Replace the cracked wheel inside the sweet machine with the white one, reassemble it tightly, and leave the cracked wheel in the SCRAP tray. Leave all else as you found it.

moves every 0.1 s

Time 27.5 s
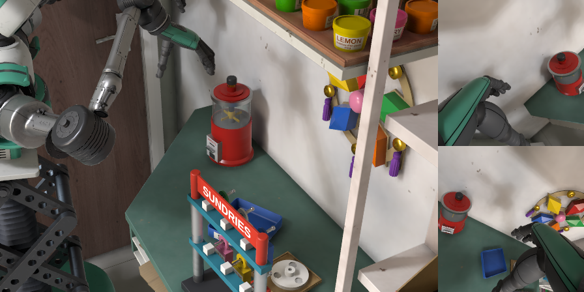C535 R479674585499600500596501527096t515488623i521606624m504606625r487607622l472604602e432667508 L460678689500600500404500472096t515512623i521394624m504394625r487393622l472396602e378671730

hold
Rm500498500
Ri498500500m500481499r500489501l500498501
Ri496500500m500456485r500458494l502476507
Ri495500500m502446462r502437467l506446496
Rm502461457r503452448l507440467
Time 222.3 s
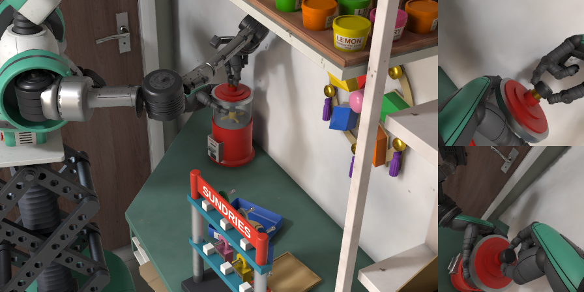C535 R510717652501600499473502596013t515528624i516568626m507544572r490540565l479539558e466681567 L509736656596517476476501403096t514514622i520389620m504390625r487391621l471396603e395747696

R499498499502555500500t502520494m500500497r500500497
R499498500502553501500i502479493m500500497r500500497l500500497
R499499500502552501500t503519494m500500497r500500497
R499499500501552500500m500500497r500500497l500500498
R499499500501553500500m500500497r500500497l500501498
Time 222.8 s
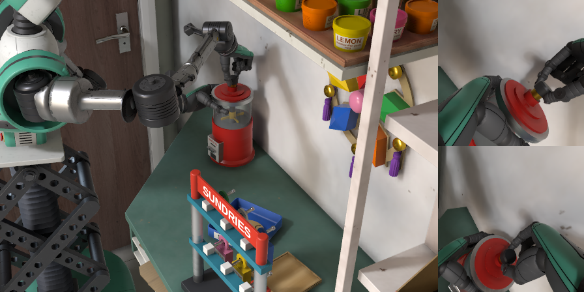C535 R510717652500600499561500579012t514528624i515567625m507544568r491540560l479539554e463674554 L509736655596517476476501403096t514514622i520389620m504390625r487391621l471396603e395747696

R499499500501554501500
R499499500500556501500m500500497r499501498l500501498
R499500500500558501500e503485541
R499500500500559500500
R499500500500560500500t503519494m500501499r500501499l500501499
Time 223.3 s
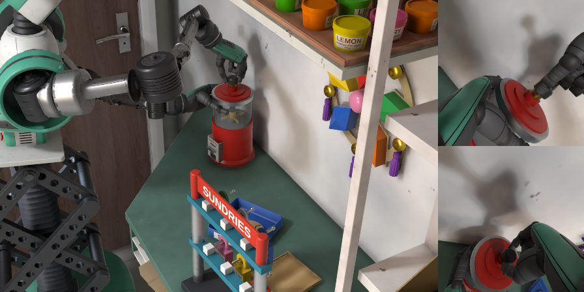C535 R510717652500600500600500493012t515528624i515567625m507544564r490541557l478541552e465667570 L509736655596517477476501403096t514514622i520389620m504390625r487391621l471396603e395746696

R500500500500560500500
R499500500500552501500e494503551
R499500499500531500500t504520494r500502499
R499500499500512500500
R499500499
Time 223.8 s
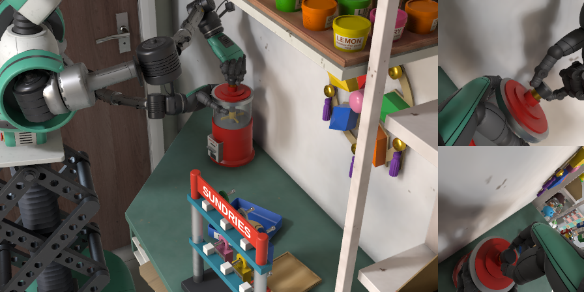C535 R510717652501600500572499430013t515528624i515566625m507545563r490543556l478542551e463668589 L509736655596517476476501403096t514514622i520389620m504390625r487391621l471396603e395747696

hold
Rt502514497i502487497
R499500500500498500500t500503499i500497499
R499500500500497500500t500499500i500501500
R499500500500497500500t500499500i500501500
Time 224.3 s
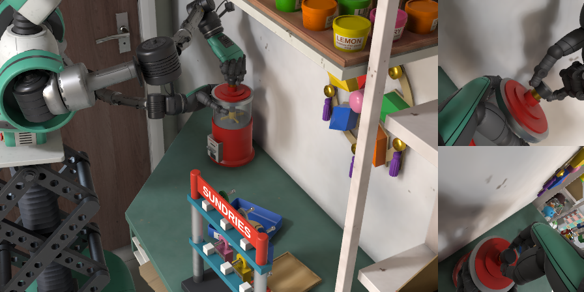C535 R510717652500600500573500431014t515527624i515568625m507545563r490543556l478542551e463668588 L509736655596517476476501403096t514514622i520389620m504390625r487391621l471396603e395747696

R499500500500491500500t500498500i500501500
R500500500500472500500t500498500i500502500 Lt497475504r501509502l500501501
R500499500500453499500t500495500i500504500m500499503r500499502l500499501e505496454
R499498499500443499500i501504500m500499506r500497503l501497503
R499498499500441499500i501502500m500500506r500498506l501498505e500501445
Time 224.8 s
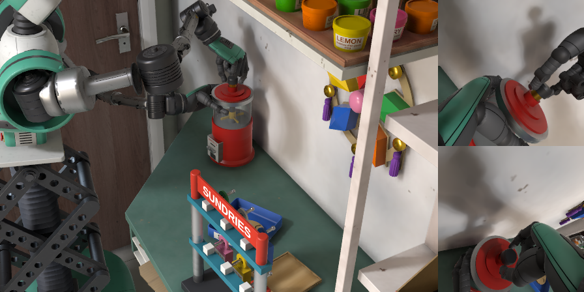C535 R510717652500600500598500481021t515522624i515573625m507544566r490541558l478540552e465667573 L509736655596517476476500403096t513514622i520389620m504390624r487391620l471396602e395747696

R499498499500440499500m500500506r500499504l500499503
R499499500500441499500m500500505l500500502
R500498500500443499500r500500502l500500502
R501498500500446499500m499500502e498516480 Lt500475504m501516502l500502501
R501498499500447500500r500500502l501500502
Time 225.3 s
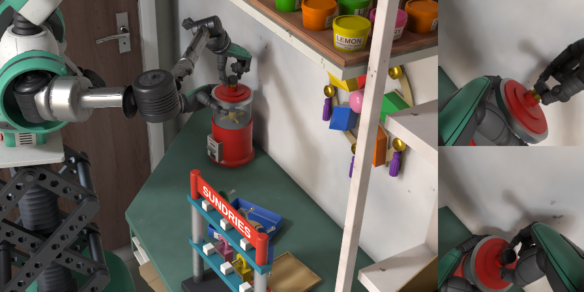C535 R510717652500600499575501566023t515521624i515573625m507544573r490540563l478539557e464673555 L509736655596517476476501403096t513514622i521389620m504390624r487391620l471396602e395747696

R501499500501448500500m500500501r500500502
R500500500501448500500r500500502l500500502
R500500500500446500500r500500502
R500500500500443499500l500500501e507507543
R500501501500442499500
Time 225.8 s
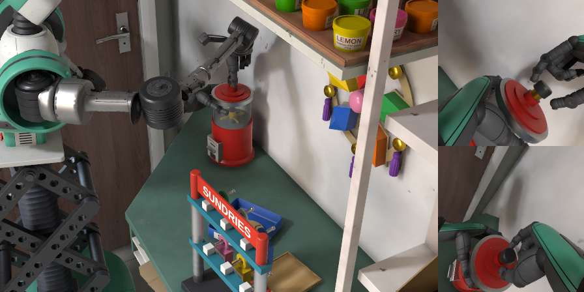C535 R510717651500600499482501598023t515521624i516573625m506544574r490540566l478539559e466681565 L509736655596517477476501403096t513514622i520389620m503390624r487391620l471396602e395747696

R499500501500455499500
R498500501500477500500
Lt501475504l500501501
hold
hold
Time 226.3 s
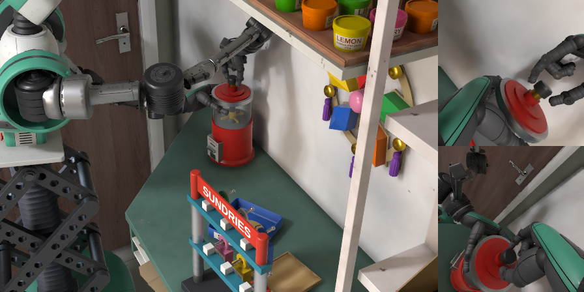C535 R510717652500600500445500583023t515521624i516573625m506544574r490540566l479539560e466681578 L509736655596517477476501403096t514514622i520389620m503390624r487391620l471396602e395747696

Ll500503502
hold
hold
hold
Rt500503500i500497500
R500499500500501500500t500505500i500491500
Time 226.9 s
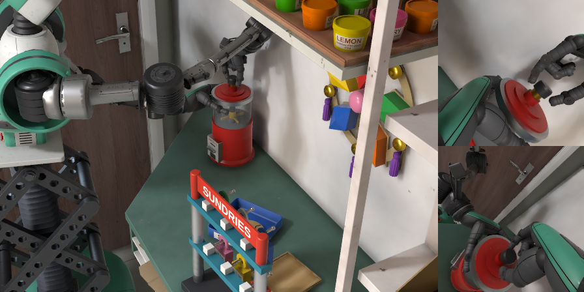C535 R510717652500600500445500583022t515521624i516573625m506544574r490540566l479539560e466681578 L509736655596517477476501403096t515514622i520389620m503390624r487391620l471396603e395747696

R500499500500502500500t500505500i500495500
R500499500500502500500t500504500i500495500
R500499499500507500500t500504500i499500500
R500499499500527500500t500504500
R500499499500546500500t500503499i500494498e498499448
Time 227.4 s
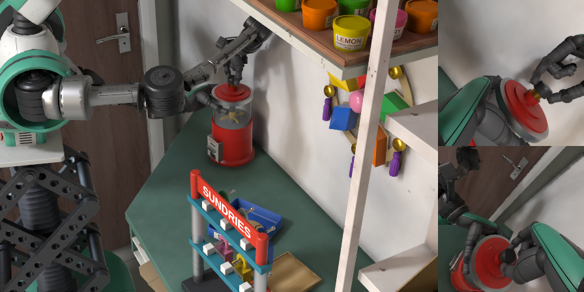C535 R510717652500600499459501591014t515527625i515569626m506544574r490540566l479539560e467681572 L509736656596517476476501403096t515514622i520389620m503390624r487391620l471396603e395747696

R499499499501554501500t501510497i502485496m500500497r500500498l500500498
R498498499502554501500t501516495i503478494r500500497l501500497
R498498500502553500500t502517495i504478493m500500497e493482470
R498498500501552500500m500500497r500500497l501501497 Lt498476504m502516502r500509503l500501501
R498499500501552500500i503479493m500500497r500500497
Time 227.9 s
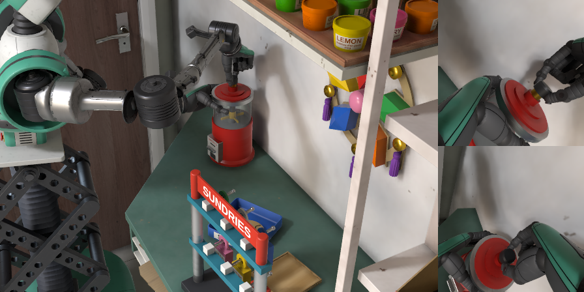C535 R510717652500600499549501587011t514529624i517566626m507544570r490540563l479539556e464675554 L509736655596517476476501403096t515514622i520389620m503390624r487391621l471396603e395746696

R498499500500553500500t503518494m500500497r500500497l500500498
R498499501500555500500m500500497r500500497l500500498 Lr501511503
R498499501500557501500
R499500501500559500500m500500497r500501497l500501498
R499500501500560500500
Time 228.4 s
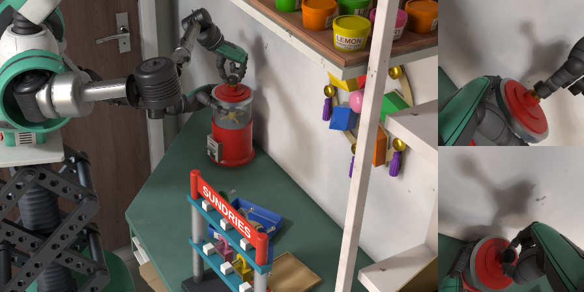C535 R510717652499600501600501510011t515529624i516566625m507544566r491540558l479540553e465668565 L509736655596517477476501403096t514514622i521389620m504390625r487391621l471396603e395746696

R499500501499560500500i502480493m500500497r499501498l500501498e499496556
R500500501499560501500
R499500500499549501500
R499500500499528500500t504519494i503481494m500501499r500502499l500501500
hold
